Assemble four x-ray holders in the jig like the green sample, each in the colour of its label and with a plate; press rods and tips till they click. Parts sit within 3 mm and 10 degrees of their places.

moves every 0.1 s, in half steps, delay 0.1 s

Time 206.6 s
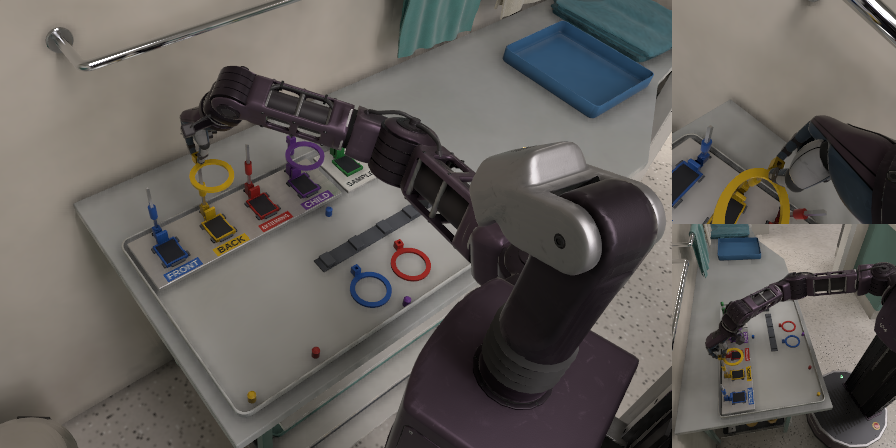C549 R452689448493599492438502578004t512527605i513550605m506537557r492535551l482534546e535653416

R503498497
hold
hold
hold
R499502497498504499500
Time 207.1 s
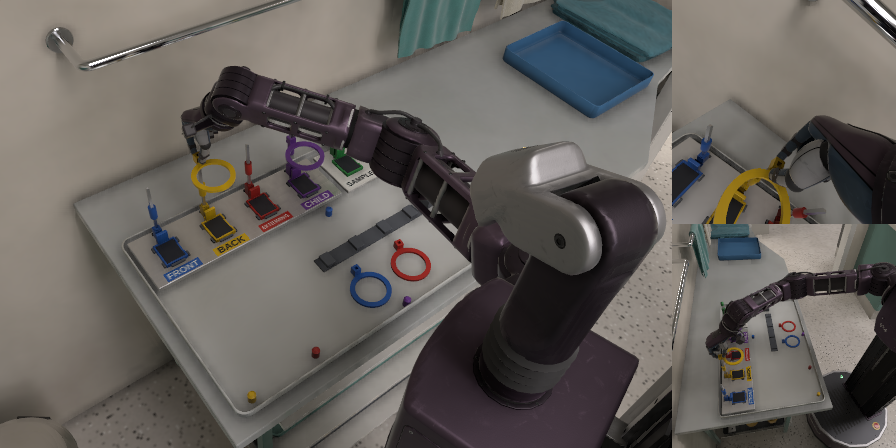C549 R453689448493599492438502578004t512527605i513550605m506537557r492535551l482534546e536653416

R499506497496506498500
R499510497497504497500
R500512496499502497500
R500512496
R499510497t502505498
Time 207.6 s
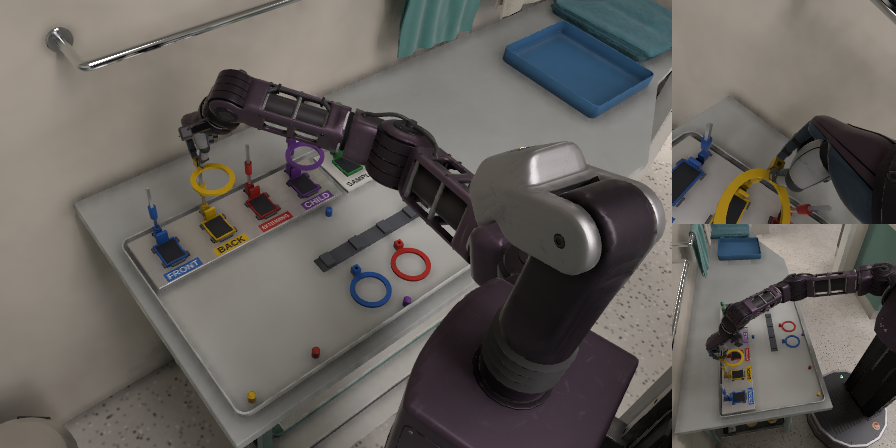C549 R453692448495599490440505580004t512527605i513550605m506537557r492535551l482534546e534654415

hold
hold
hold
hold
R502504496
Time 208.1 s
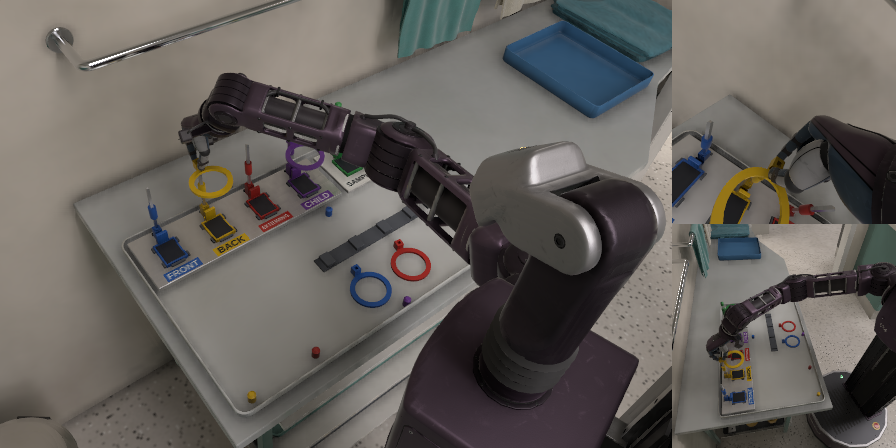C549 R452693448495599490440505580004t513527604i513550605m506537557r492535551l482534546e534654415

R502512496
R501524498
R499534497e501508498
R500536496
R501532498t500505499
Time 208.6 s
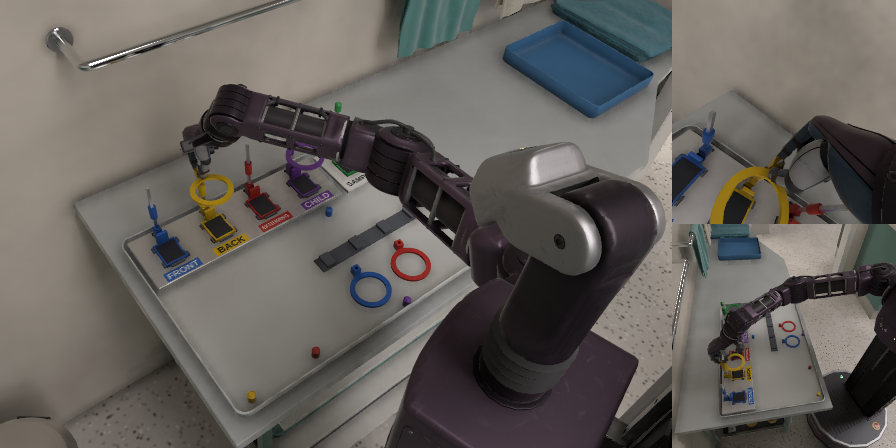C549 R452699448495599490440505580004t513527604i513550605m506537557r492535551l482534546e534656414

R501522498
R501512498
R502504496
hold
hold
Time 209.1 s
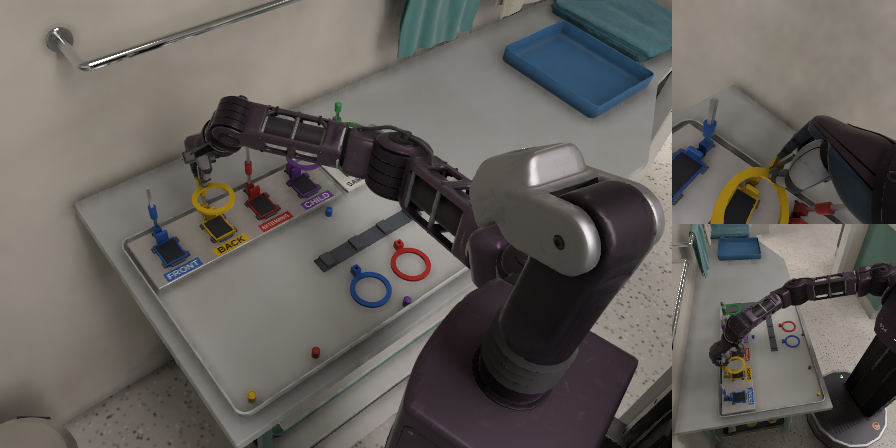C549 R453703448494599490440505580004t513527604i513550605m506537557r492535551l482534546e534658414

hold
Rt500503500i500498500
Rt500501500i500500501
Rt500498500i500502500
Rt500496499i500504499
Rt500492500i500508499m500500501r500500501l500500501
Rt500494500m500500502r500500502
Rt500497500m500499503r500499503
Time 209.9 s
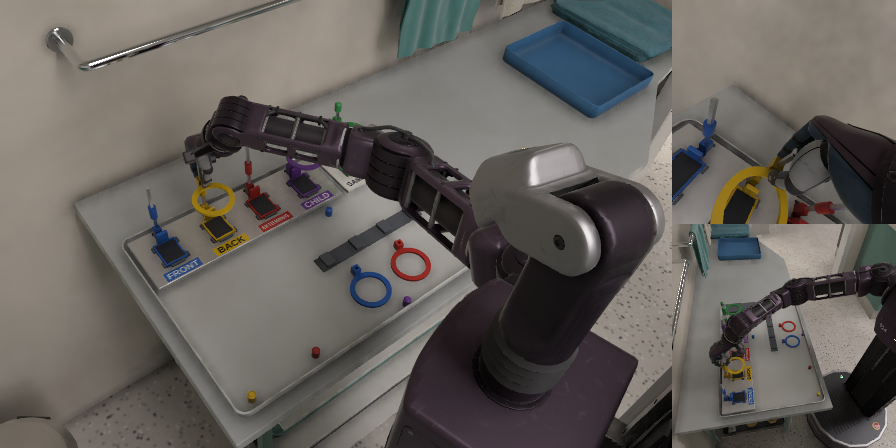C549 R453703448495599490440505580009t513523604i513554605m506537558r492535551l482534546e534658414

Rm499500504l500500501
Rr500500502l500500501
Rr500500502l501499503
hold
Rl500500501
Rl500500501
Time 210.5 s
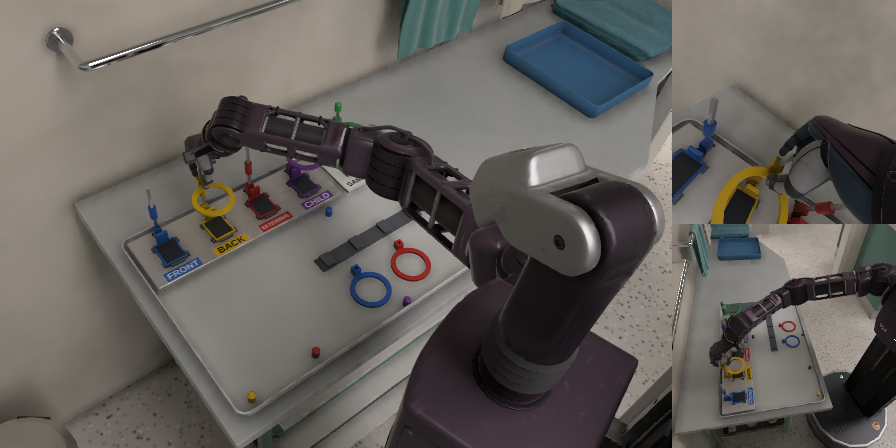C549 R453703448494599490440505580015t513520604i513559605m505536562r492534556l482533550e534658414

R499492497
R499484497
R501468498
R501452498
R506444496502500501500
R516448494503500503500
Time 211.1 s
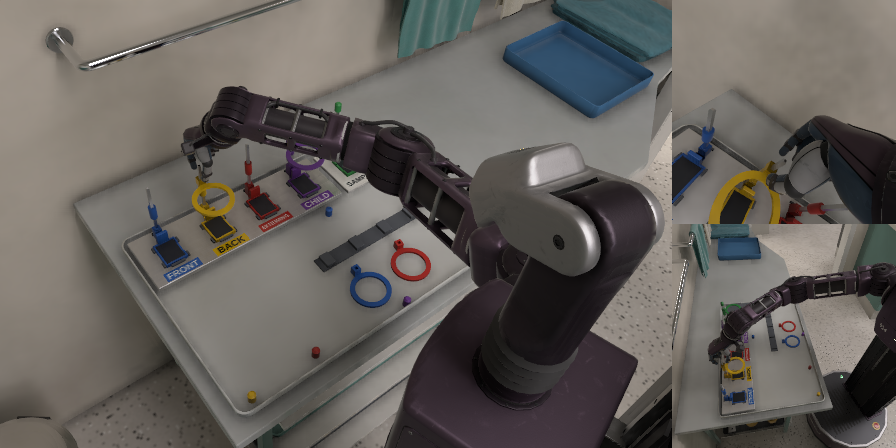C549 R453699448494599490440505580015t513520604i513559605m505536562r492534556l482533550e534656415

R537466491505502504500
R565490488505504504500
R590514486504506502500
R604530484
R609538482500504500500e613508512
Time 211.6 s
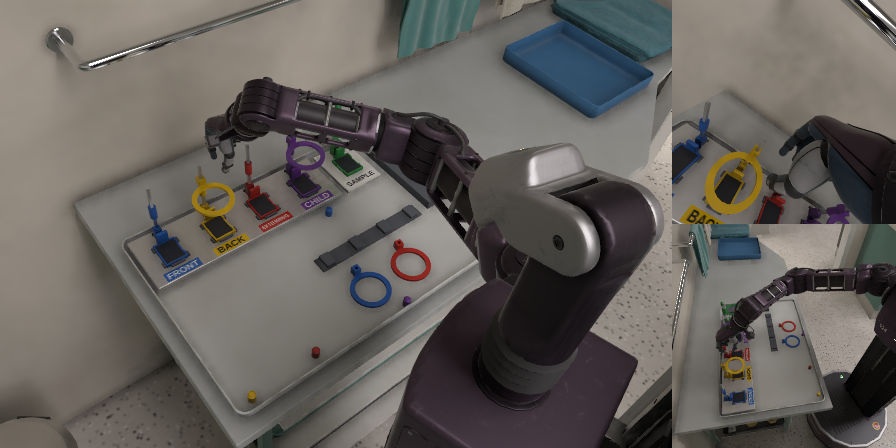C549 R465692446491599494442500582015t513520604i513559605m505536562r492534556l482533550e550656420

R613540479497506501500e617500505
R613540479497506501500e614494497
R612540481498506499500e610486491
R612540481498506499500
R611540483498506499500
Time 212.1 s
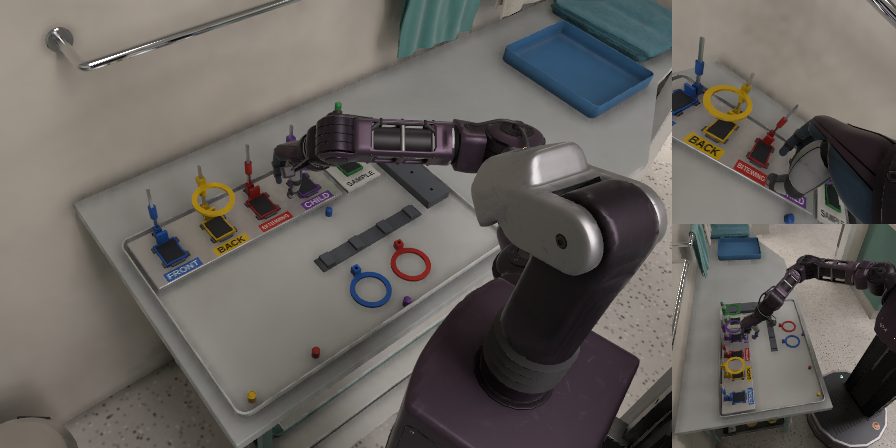C549 R494702442490599495446499584015t513520604i513559605m505536562r492534556l482533550e579656420

R611540483498504499500
R611540483498504499500
R612540481498506499500
R610538480500506500500
R605538482500506500500
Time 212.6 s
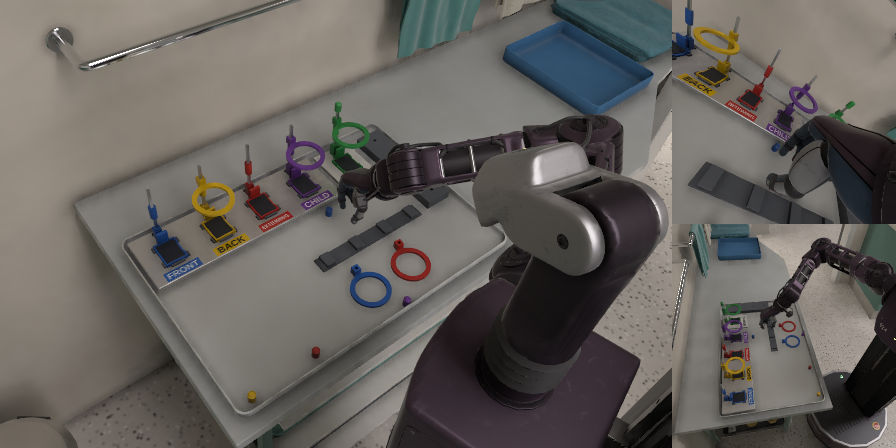C549 R521711438489599494450500587015t513520604i513559605m505536562r492534556l482533550e603645414

R595538484
R571534489498502499500
R544526491498502499500
R522518495
hold
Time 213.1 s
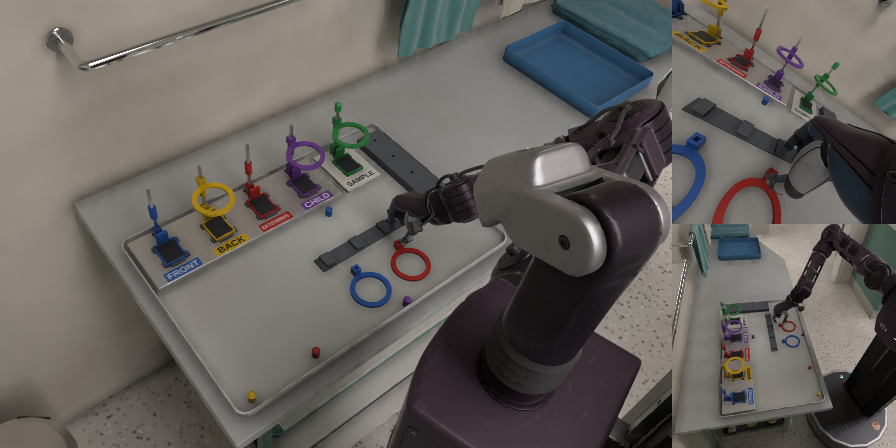C549 R545721435489599494454500589015t513520604i513559605m505536562r492534556l482533550e612635409

hold
hold
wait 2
R497500501
R495500502
hold
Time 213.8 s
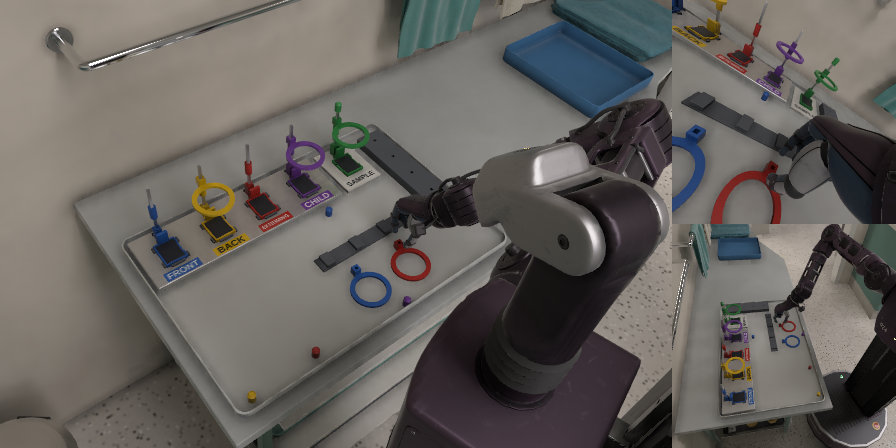C549 R546722434489599494454500589015t513520604i513559605m505536562r492534556l482533550e612635409

hold
hold
R503512499
R503524499502502501500
R501524498
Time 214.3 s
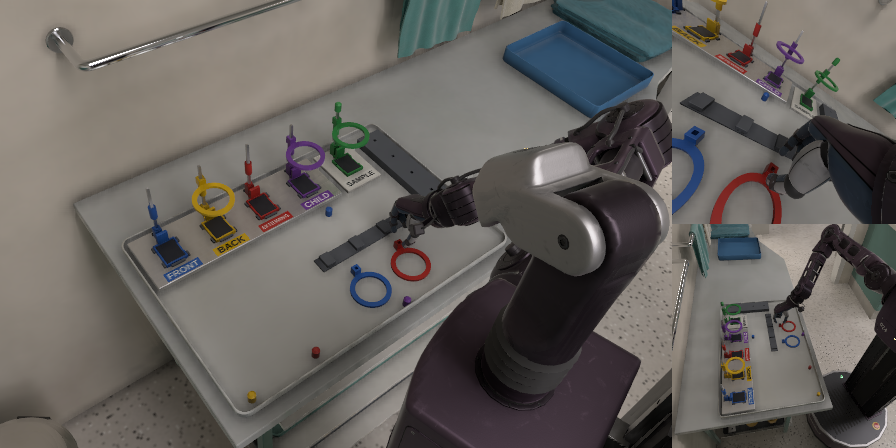C549 R546723435489599494454500589015t513520604i513559605m505536562r492534556l482533550e612636409

R499518497
R501510498
hold
R498500499
hold
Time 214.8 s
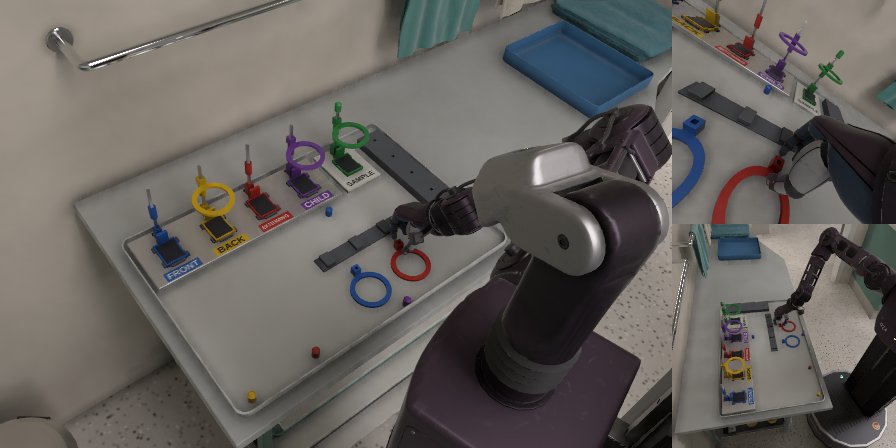C549 R546728435489599495455499589015t513520604i513559605m505536562r492534556l482533550e611638410

Rt500504500i500495500
hold
hold
Rt500503500i500495500
Rt500503500i500495500
Ri500495500
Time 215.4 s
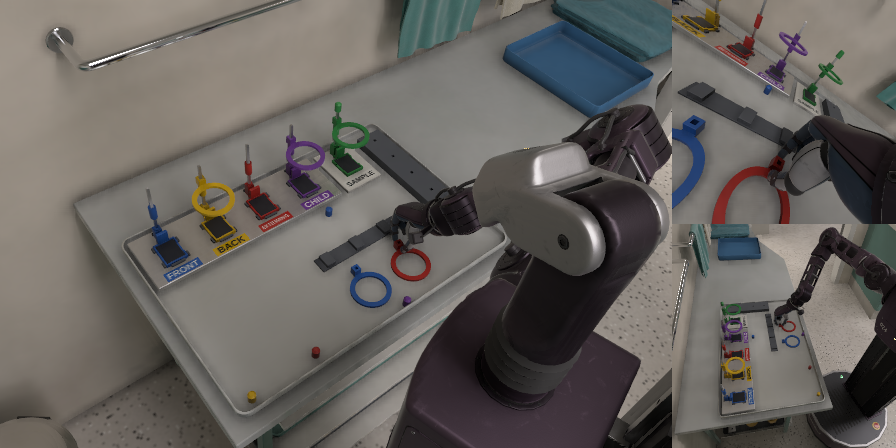C549 R546727435489599495455499589008t513524604i513553606m505536562r492534556l482533550e611638410

Rt500503500i500494500
Rt499503500i500494500
Rt500501500i500497499
Rt500504499i501495498m500500499r500500498l500500498
Rm500500497
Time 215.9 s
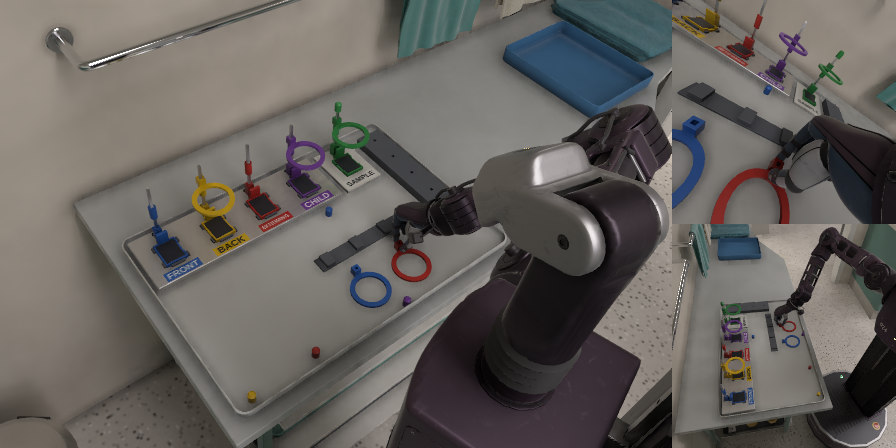C549 R546727435489599495455499589005t513525605i513549606m505537562r492534556l482533550e611638410

Rt501507498i501494498r500500497
Rl501500498
Rm500500498r500500498
hold
R498498499
R498490499
R496480500
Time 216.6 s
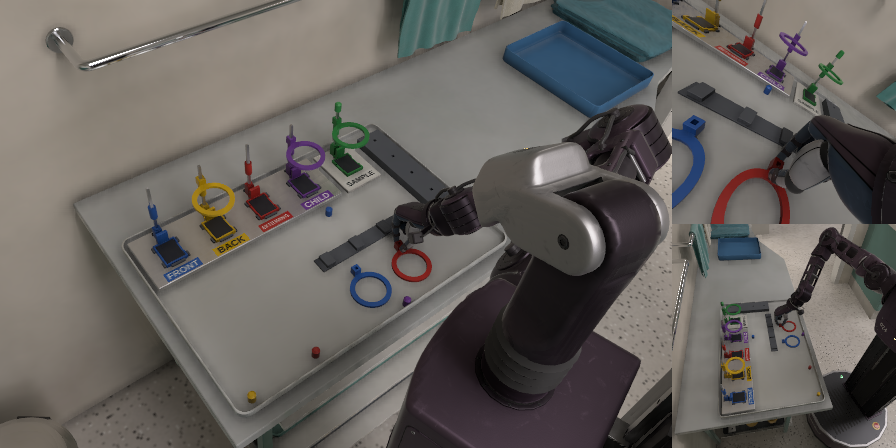C549 R546727435489599495455499589004t513526604i513549606m505537558r492534552l482533547e611638410

R481464507501498498500t500506499m500500499r500501499l500501499
R463452514499496497500
R437446522498496499500
R419446529500494500500
R410446533500492500500
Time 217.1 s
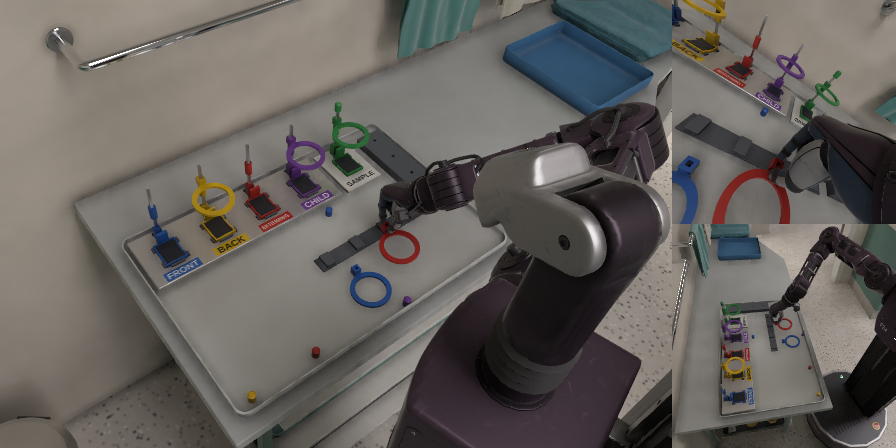C549 R539718438490599494453500588004t512526605i513549606m505537558r492534551l482534546e610637410

R407446534500492500500
R407446534502494501500
R405446535502494501500e435540527
R405450535500494500500e423532528
R405452535500492500500
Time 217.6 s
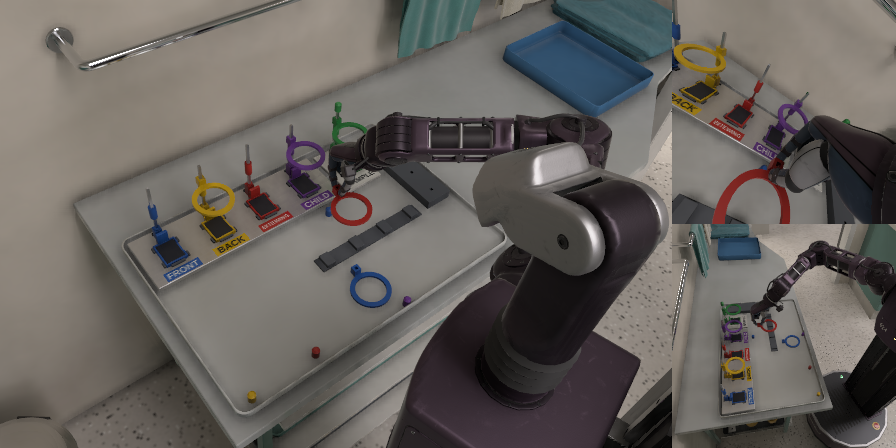C549 R513703448490599493447500585004t512526605i513549606m505537557r492534551l482534546e597648416

R402456536502492501500
R402458536502494501500
R402458536502494501500
R405462535502494501500
R412472534501496498500
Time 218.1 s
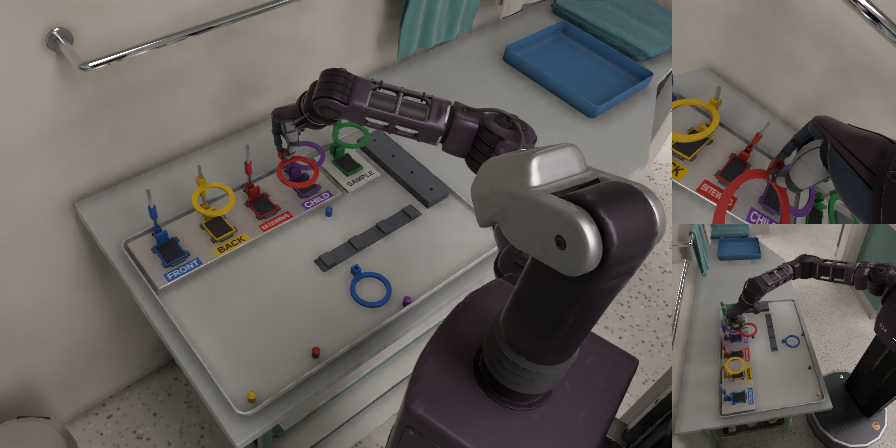C549 R487691458490599492441501581004t512526605i513549606m505537557r492534551l482534546e572654422

R423482528499498497500
R447494520499498497500t502506499i501494499
R473502510
R492504503
hold
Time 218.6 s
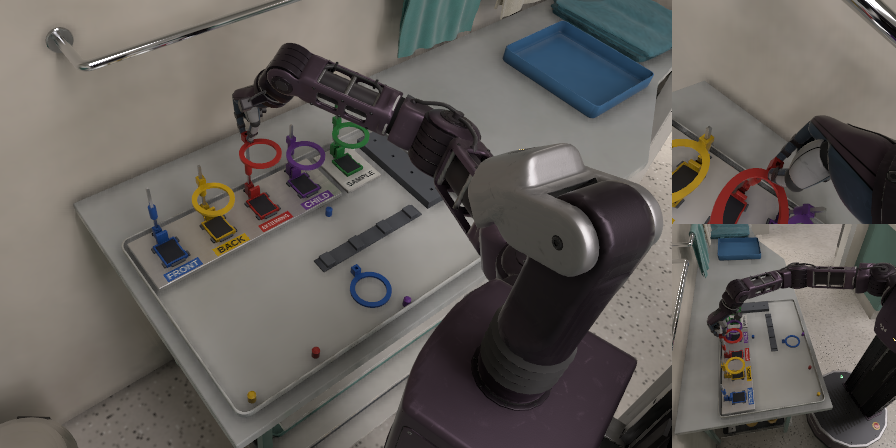C549 R472689464493599490439503579004t513526605i513549606m505537557r492534551l482534546e551653421

hold
hold
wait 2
R503498497
hold
hold
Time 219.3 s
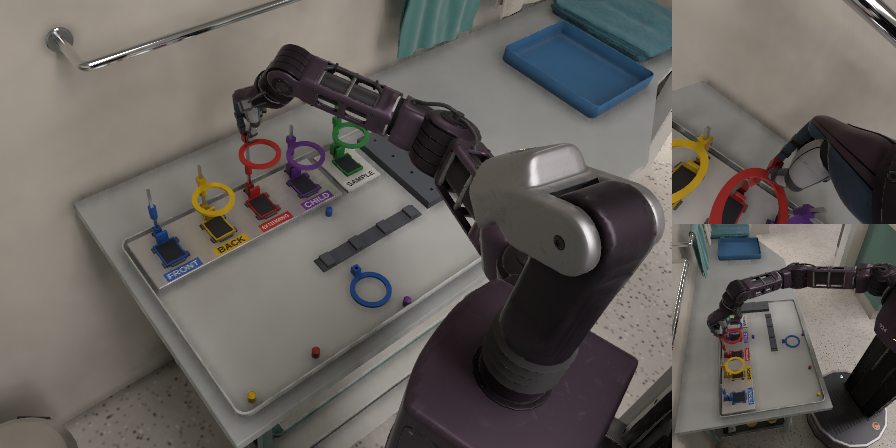C549 R472689464492599491439503580004t514526605i514549606m505537557r492534551l482534546e551653421

R502498496
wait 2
R499502497500498500500
R499506497502496501500
R500510496
R502512496
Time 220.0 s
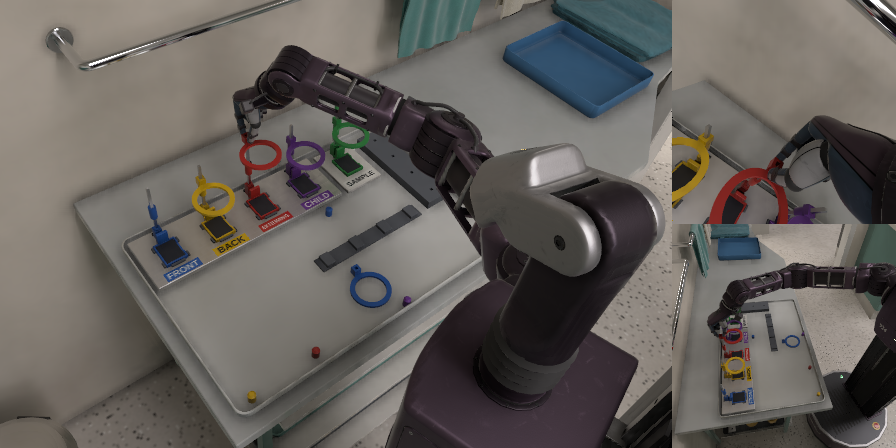C549 R473690464492599491438502579004t514526605i514549606m505537557r492534551l482534546e551654421

R501512498
R501508498
Rt500506498
hold
hold
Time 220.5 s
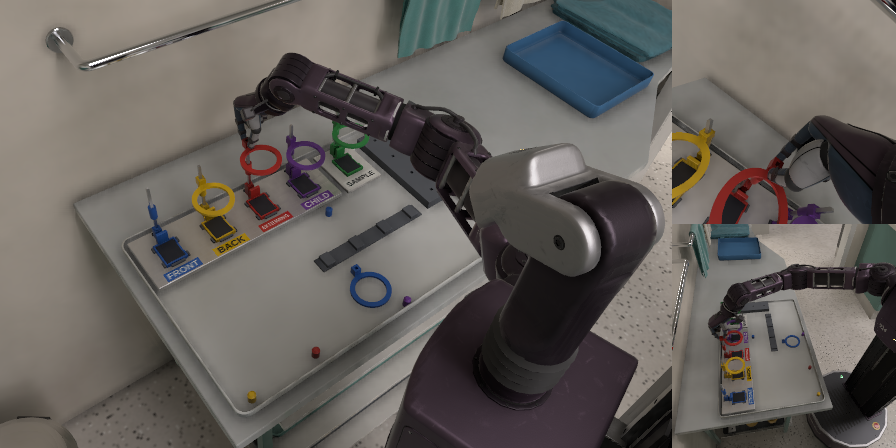C549 R473693464492599491438502579004t514526605i513549606m505537557r492534551l482534546e552655420

R499504497
R499512497
R502524496
R502534496
R501538498
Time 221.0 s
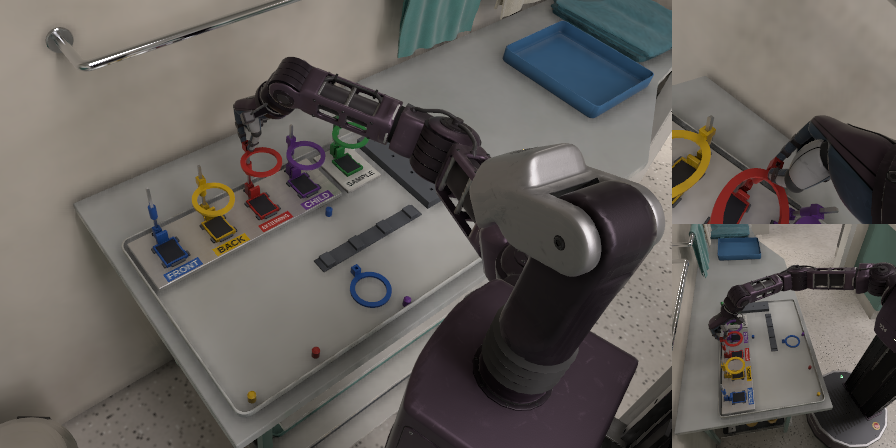C549 R473695464492599491438502579004t513526605i513549606m505537557r492534551l482534546e552656420

R499534497
R500522496
R502510496
hold
R501500498
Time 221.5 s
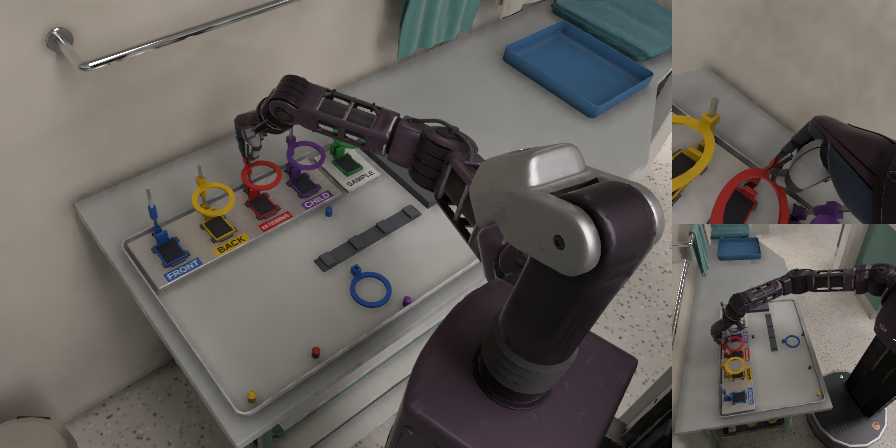C549 R473703464492599491438502579004t513526605i513549606m505537557r492534551l482534546e551659419

R501500498
hold
Rt500505499i500495499
Rt500502500i500498500
Rt500499500i500501500
Rt500497500i500503500
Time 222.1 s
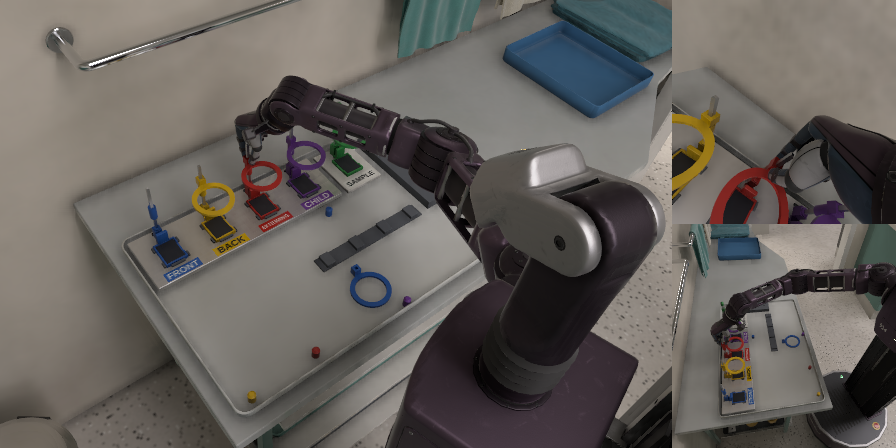C549 R473703464492599492438502579004t513526605i513549607m505537557r492534551l482534546e551660419

Rt500495499i500505499
Rt500491499i500512498m500500502r500500502l500500501
Rt500495500i500509499r500499502
Rt500498500i500505499r500499503
Ri499500500m500500502r500500502l500500501
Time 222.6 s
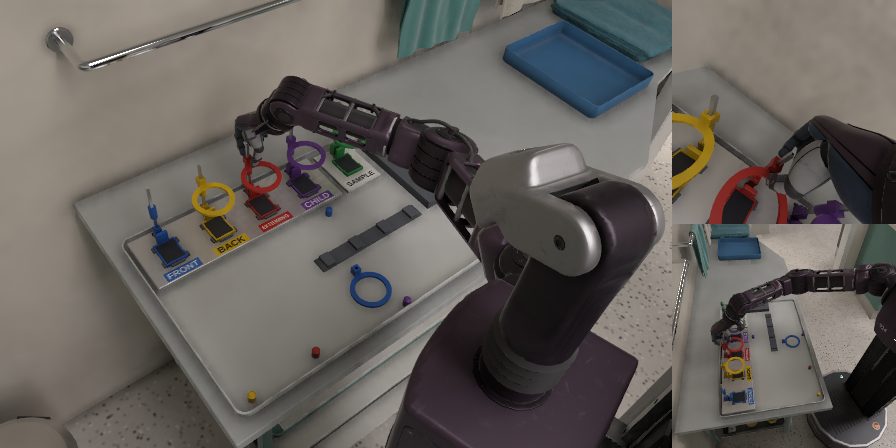C549 R473703464492599491438502579014t513520604i513557605m505537558r492534552l482534547e551660419

Rt500502500r500500502l500500501
Rm500500502l500500501
Rm500500502l500500501
hold
R501496498l500499502
R501488498m500500501
R499476497e505482504
R500458496e504478506
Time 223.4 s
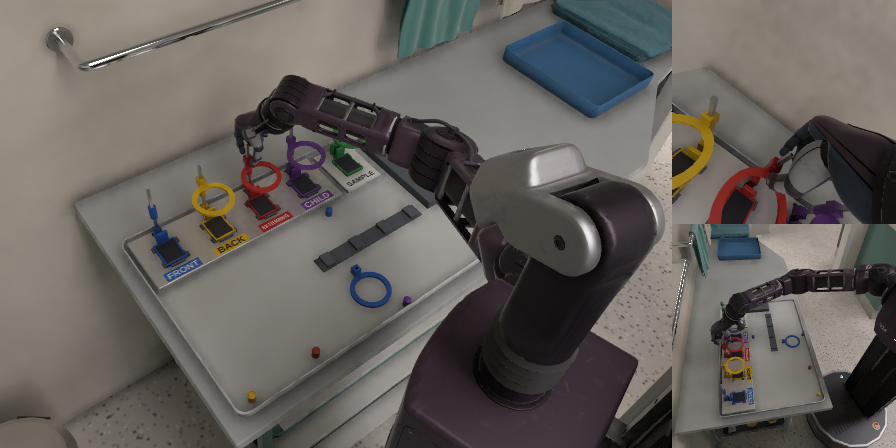C549 R473703464492599491438502579015t513520604i512559605m505536562r492534555l482534549e552659419

R503444495e508478506
R510446487501498503500e523482508
R523454478500500504500
R548480458497502505500
R569504441495502506500
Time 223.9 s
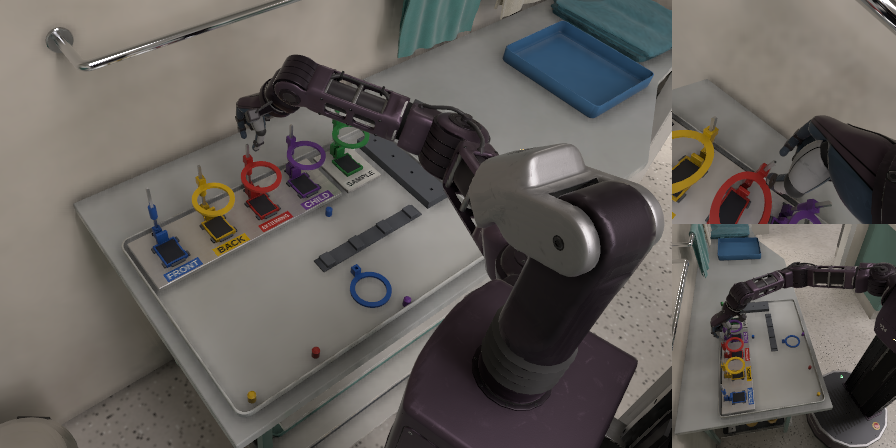C549 R475691462491599492438500578015t513520604i512559605m505536562r492534555l482533550e556654421

R581526434494502508500
R584540428493502510500
R584550427491502509500
R584554427492500507500
R581558429492500507500
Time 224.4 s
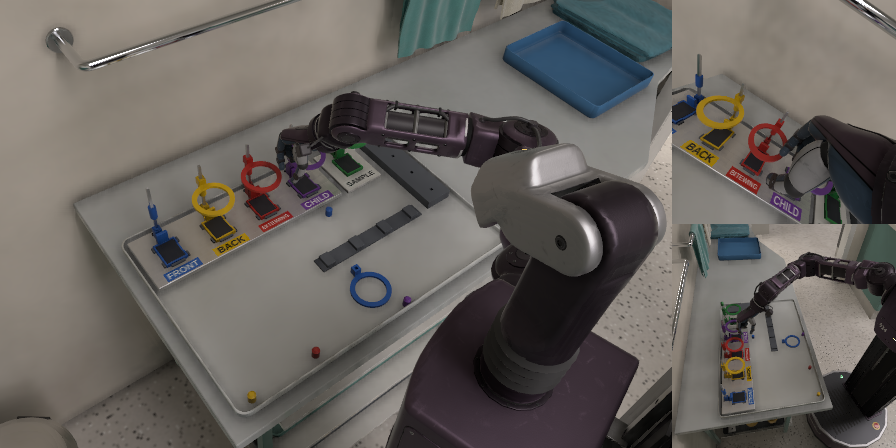C549 R495698445483598488440499580015t513520604i512559605m505536562r492534555l482533550e583655420

R581560429492502507500
R581560429492502507500
R577558432492502507500
R570558438493500506500
R563554445493500506500
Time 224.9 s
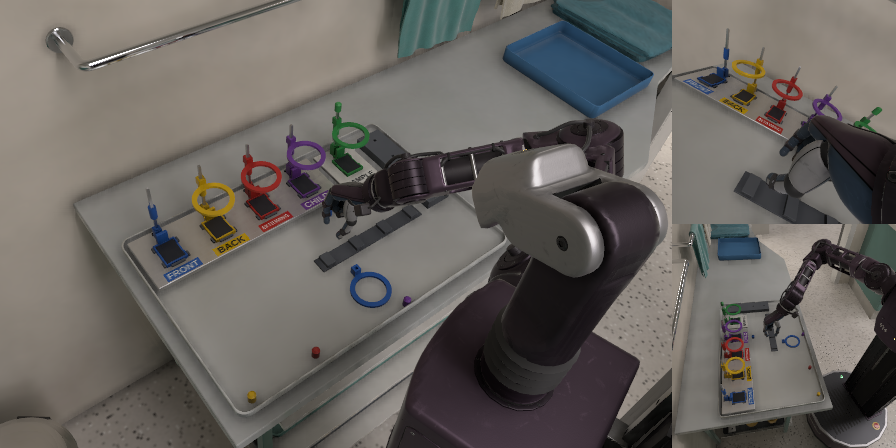C549 R516713427475595483441499581015t513520604i512559605m505536562r492534555l482533550e604647414

R544542461
R523528478
R509514491499500502500
hold
hold
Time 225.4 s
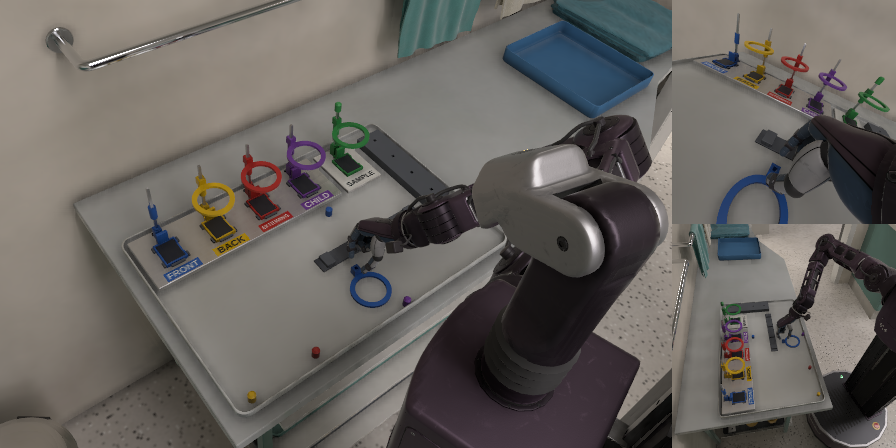C549 R526722419473594480441500581015t513520604i512559605m505536562r492534555l482533550e608644411

hold
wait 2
R496500498
hold
hold
R498500499
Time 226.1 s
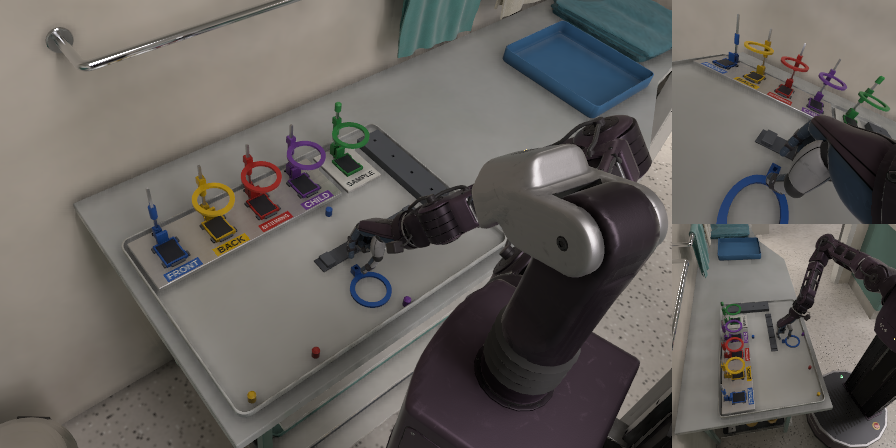C549 R526722419472594480441500581015t513520604i512559605m505536562r492534555l482533550e608644412

hold
R498502499
R498512499501502498500
R500522500
R499524502
R500520500
hold
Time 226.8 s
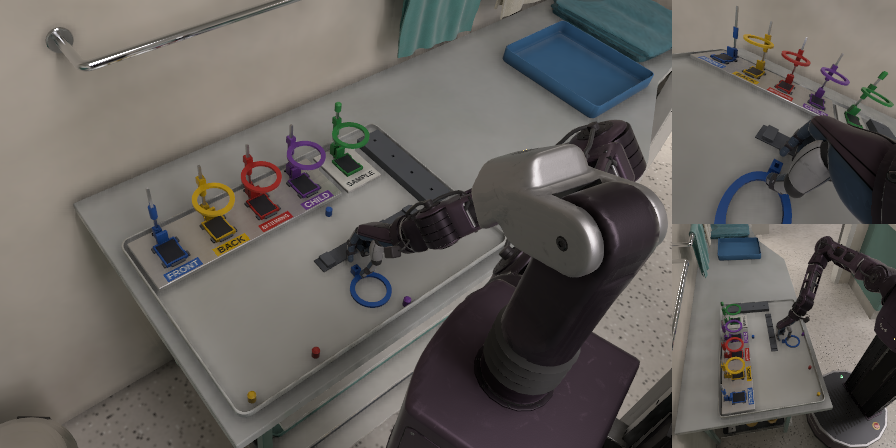C549 R526726419473594480442500582015t513520604i512559605m505536562r492534555l482533550e607647412

R498502499
hold
hold
Rt499504500i500495500
hold
Rt500504500
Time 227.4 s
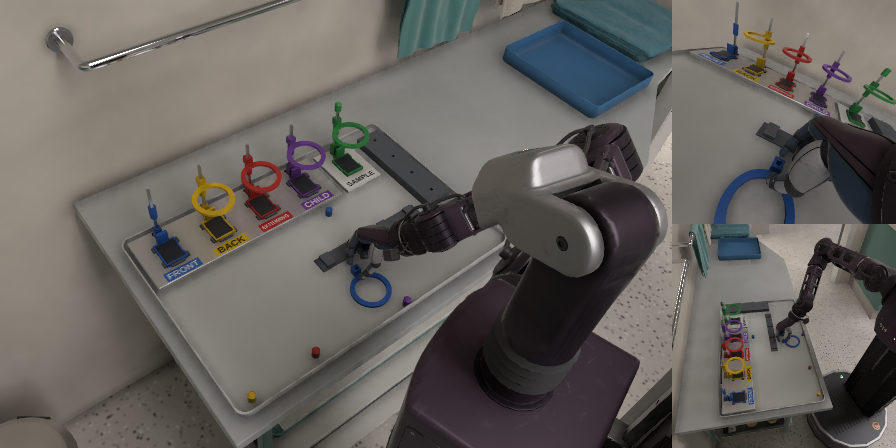C549 R525728419473594480442500582012t513522604i513557605m505536562r492534555l482533550e606648412

Rt500504500i500495500
Ri500495500
Rt500504500
Rt500501500i500499500
Rt501504499i501495499m500500499r500500499l501500499
Ri501495498m500500497r500500498l501500498
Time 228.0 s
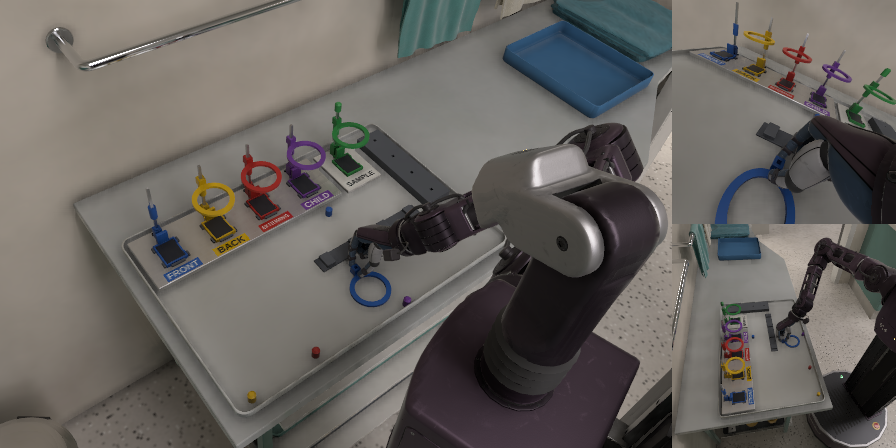C549 R525728419473594480442500582006t513525605i513553606m505536562r492534555l482533550e606648412

Rt500506498i501494498
Rm500500497r500500498l500500498
Rm500500498l500500498
Rt500506499m500500498r500501498
hold
R498490499
R492478498
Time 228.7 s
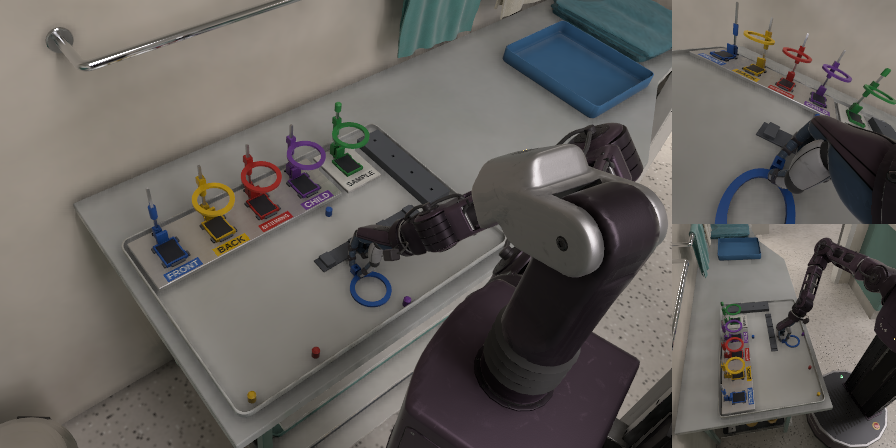C549 R525728419473594480442500582006t513525605i513551605m505537558r492534551l482533547e606648412

R472462503
R449452505
R420446512
R398446515500498500500e443538522
R387446516
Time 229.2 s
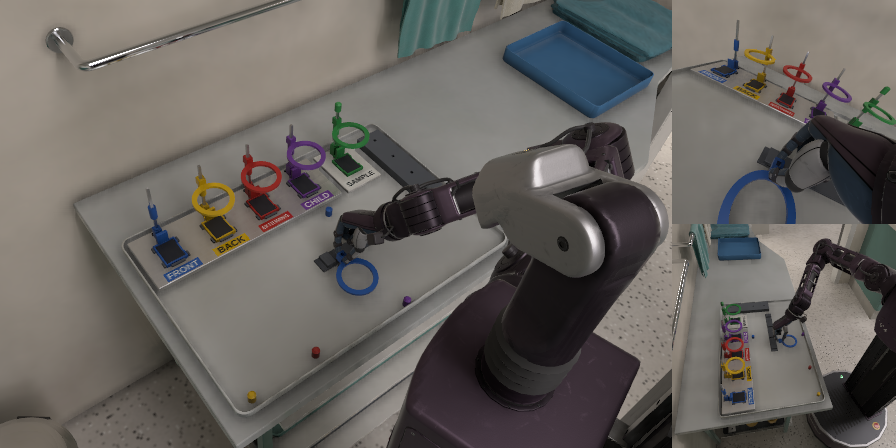C549 R516718421472594481442500582004t513527605i513550605m505537558r492534551l482533547e603650413

R382446516
R385448515500498500500
R385448515
R385450515
R383454515502498501500
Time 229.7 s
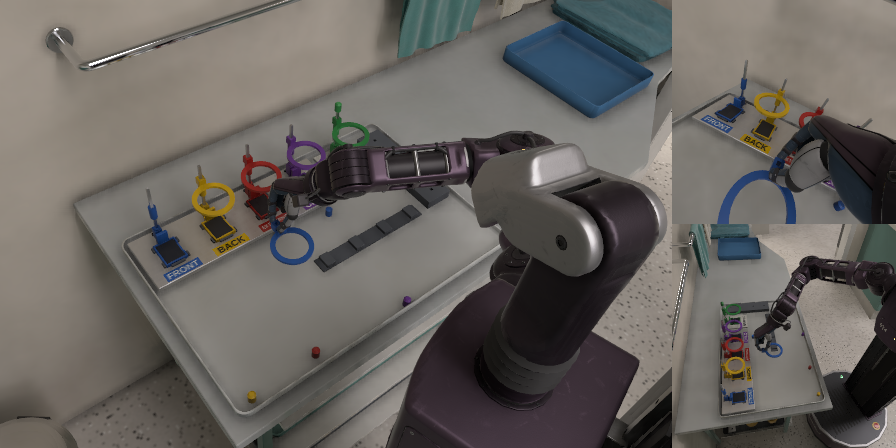C549 R486704425473594479441501580004t513527605i513550605m505537558r492534551l482533547e579660419

R382456516
R382460516e384490493
R382462516502500501500
R382462516502498501500
R392470514498500499500
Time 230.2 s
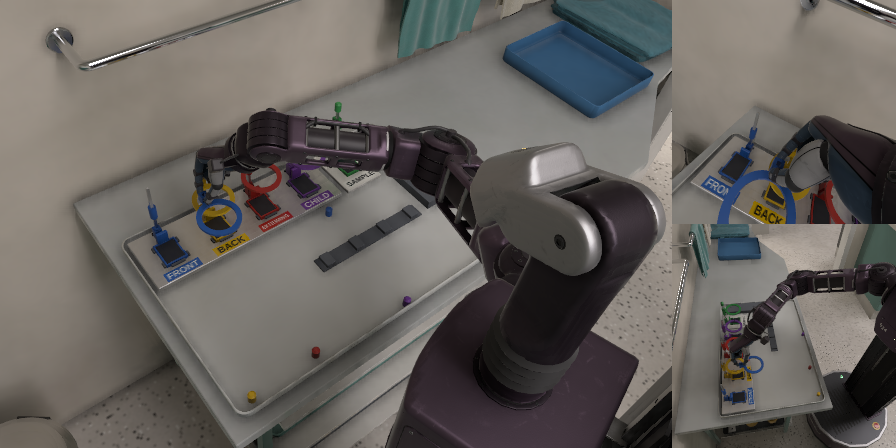C549 R458694429474594479439501579004t513527605i513550605m505537558r492534551l482533547e548660418

R406482512499502497500
R435494508499502497500
R465502504
R488504503
hold
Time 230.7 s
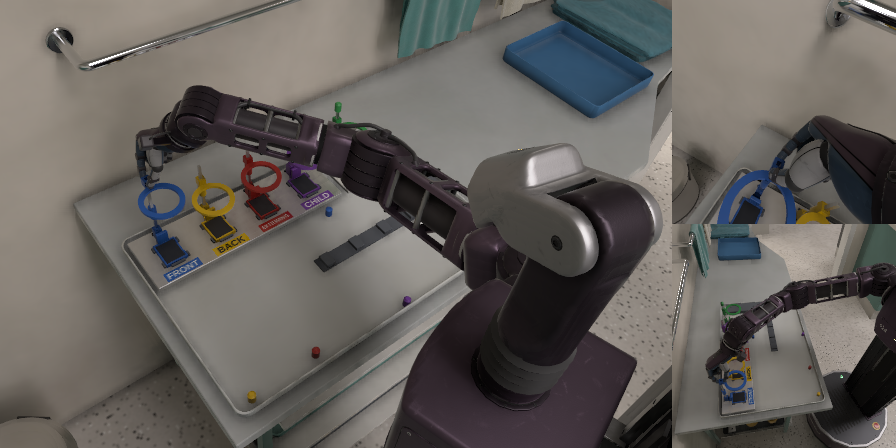C549 R434689432476594476439504579004t513527605i513550605m505537558r492534551l482533547e525655410

hold
hold
R501498498t501505499i500497500
hold
hold
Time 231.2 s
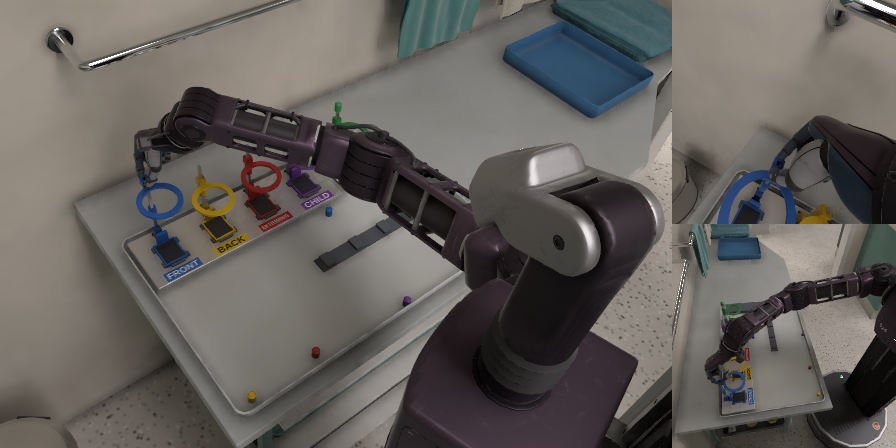C549 R433689433476594477439503579004t513527605i513550605m505537558r492534551l482533547e524655409

R503496497
hold
hold
hold
R500504496500502500500
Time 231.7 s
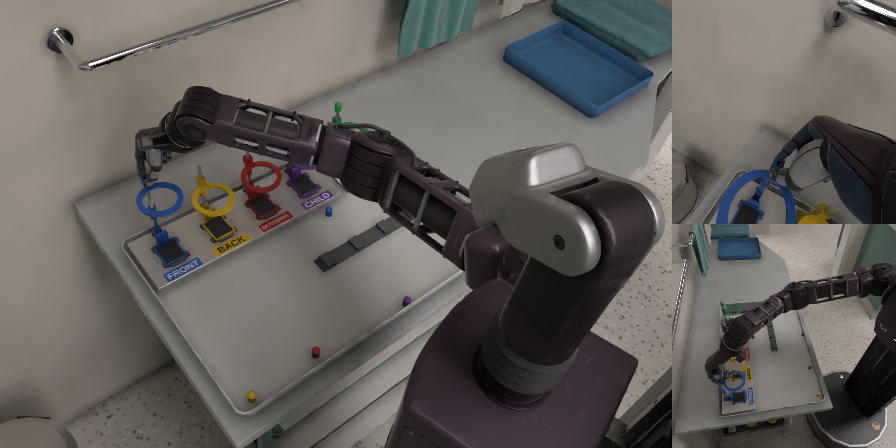C549 R434689433476594477439503579003t513528605i513551606m505536558r492534551l482533547e525655410

R500508496502504501500
R500512496
R501512498502502501500
R501512498
R501510498
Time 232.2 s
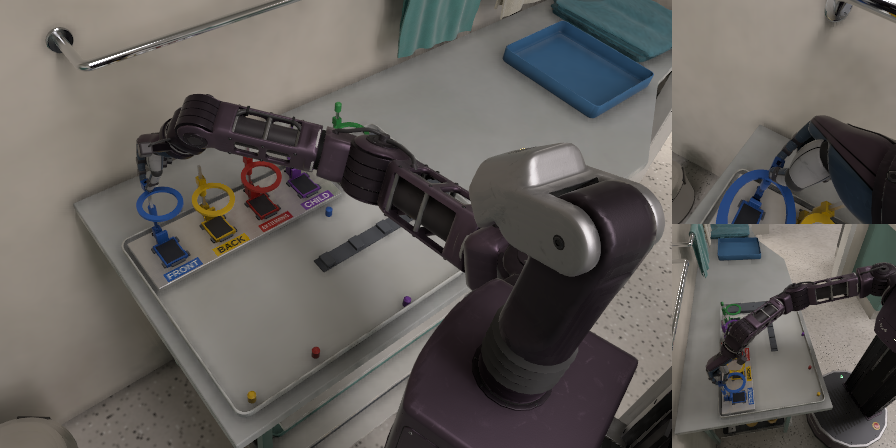C549 R434692433474594479441502581003t513528605i513551606m505536558r492534551l482533547e525656409

hold
hold
hold
R500504496
R500512496
R501524498
